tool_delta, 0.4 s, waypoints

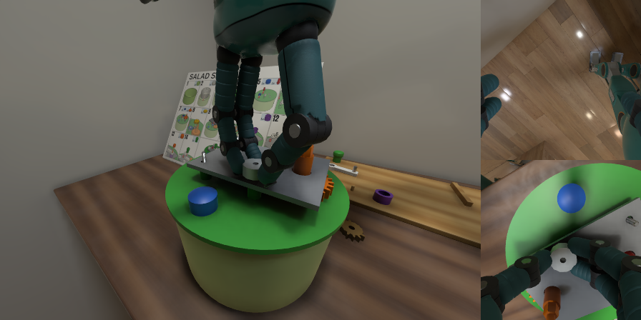R 15 62 135, -1 100 -1, -52 0 85, 14, tips 0 -16 145, 12 14 146, -12 15 146. L -437 -85 -72, -1 100 1, 97 0 23, 112, tips 0 65 146, 12 -64 147, -12 -64 147. Base. Head -14 24. Camera 216, 0 41 91, 100 0 0

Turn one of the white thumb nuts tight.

R502501502500500610487t500516493i500487495m500487495 L500500500t500501500i500500500m500500500 B500500500
